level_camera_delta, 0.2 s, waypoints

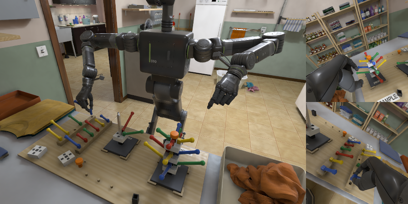R -370 548 838, 17 98 -6, -40 2 -92, 0, tips 15 36 124, 16 58 126, 6 44 67, -10 41 59, -21 38 55. L 233 332 558, -42 91 -9, 39 26 88, 18, tips 15 -24 124, 15 -69 125, 7 -43 74, -10 -40 66, -21 -39 59. Base. Camera 644, 1 50 86, 100 -2 0

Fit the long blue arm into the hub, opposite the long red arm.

R514475458500478500500t505536481i508462477m500500500r500500500l501500500 L500500499500500500501t500500500i500500500m500500500r500500500l500500500 B500500500
